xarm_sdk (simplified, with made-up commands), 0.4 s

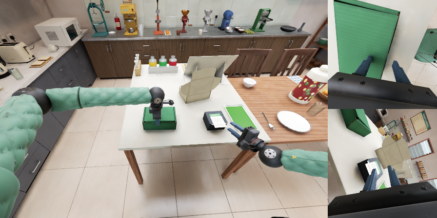R 564 -387 166, 91 37 -21, 28 -14 95, 30. L 689 13 100, 7 0 -100, -100 2 -7, 58. Base. Head -2 45. Camera 142 -7 744, 70 -2 -71, -4 -100 0
right.set_servo_cartesian([564.1, -386.8, 166.5, 102.5, -12.9, 109.1])
right.set_gripper_position(234)
left.set_servo_cartesian([689.5, 12.9, 100.2, -176.1, 0.0, -91.3])
left.set_gripper_position(451)
base.move(0.0, 0.0, 0.0)
head.move(-2.1, 44.8)

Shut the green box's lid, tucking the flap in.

right.set_servo_cartesian([579.8, -407.3, 104.6, 104.2, -5.3, 112.5])
left.set_servo_cartesian([690.4, 12.9, 89.8, -180.6, 0.1, -91.3])
left.set_gripper_position(450)
head.move(-2.3, 44.7)
